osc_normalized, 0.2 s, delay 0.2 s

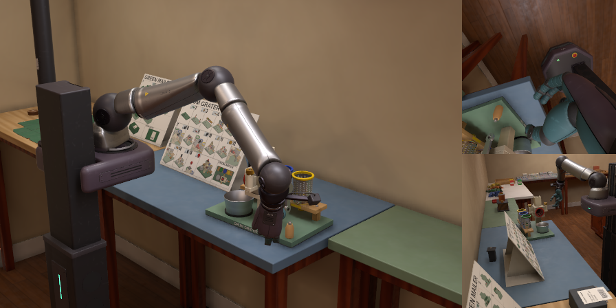R 231 -507 1026, 73 56 -40, -42 -10 -90, 45, tips 14 17 125, 24 76 126, 6 77 125, -10 41 66, -21 39 60. Base. Camera -937 -1548 1759, 65 68 -32, 72 -69 0

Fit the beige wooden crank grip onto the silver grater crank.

[0.045, 0.048, -0.033, 0.163, 0.022, -0.160, 0.06, 0.000, 0.000, 0.000, 0.000, 0.000, 0.000, 0.000, 0.000, 0.000, 0.000, 0.000, 0.000, 0.000, 0.000, 0.000, 0.000, 0.000, 0.000]
